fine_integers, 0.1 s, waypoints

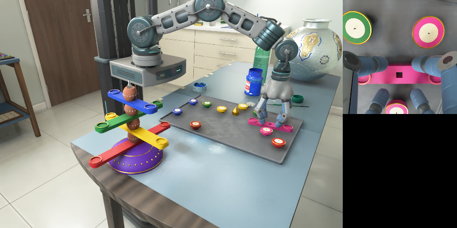R 652 94 39, 0 0 -100, 87 -50 0, 56, tips 0 -37 157, 37 0 158, 0 37 158, -37 0 157. Base. Camera 913 -748 458, -61 66 -45, 73 68 -1
65160,9386,3931,-27179,-15730,14,5590,0,-3745,15740,3726,0,15770,0,3745,15758,-3724,0,15743,0,0,0

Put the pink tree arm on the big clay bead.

65125,9299,2620,-27193,-15730,-117,5547,0,-3751,15737,3635,0,15758,0,3608,15743,-3735,0,15738,-2,-1,-9
